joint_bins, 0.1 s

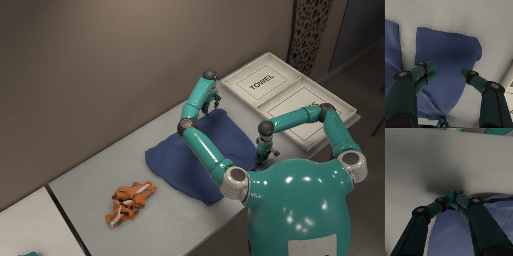R joints 106 30 -70 115 87 -95 -20, 338 38 831, -4 -2 -100, -61 79 1, 0, tips 0 -2 145, 12 -2 144, -12 8 149. L joints 110 58 -66 66 -89 98 -20, 635 248 921, 0 0 -100, 59 -81 0, 45, tips 0 32 146, 12 -30 147, -12 -31 147. Torso joints 382. Base. Camera -667 398 2367, 64 -2 -77, -12 -99 -7

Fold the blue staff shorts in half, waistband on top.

129 125 128 125 128 128 126 0 128 128 128 128 128 128 128 128 128 128 127 128 127 128 128 128 92 128 128 128 128 128 128 128 128 128 128 128 127 125
